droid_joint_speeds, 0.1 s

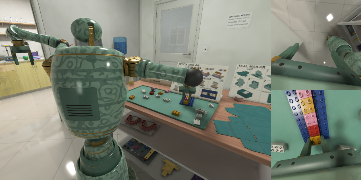R joints 115 117 -112 105 -129 98 -15, 255 -610 37, 0 -2 -100, -42 -91 1, 30. L joints 123 12 63 100 13 136 8, 250 583 334, 0 0 -100, 0 -100 0, 110. Torso joints 247. Base. Camera -641 -296 453, 94 7 -34, 7 -100 -2

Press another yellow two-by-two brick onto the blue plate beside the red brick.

[-0.13, 0.02, 0.27, 0.07, 0.00, 0.19, -0.07, 1.00, 0.01, 0.02, 0.00, -0.01, 0.00, 0.00, -0.01, 0.00, -0.001, 0.000, 0.000, 0.00]
